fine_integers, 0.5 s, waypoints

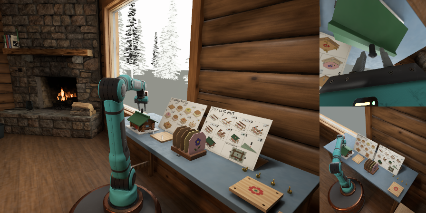R 434 326 176, 25 22 -94, -66 75 0, 40. Base. Camera -448 -938 540, 63 74 -21, 76 -64 3
43398,32587,17637,-9919,26331,1745,4024,0,0,0

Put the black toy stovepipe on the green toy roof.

39592,29189,23674,-9922,26338,1741,6758,-1,-3,0
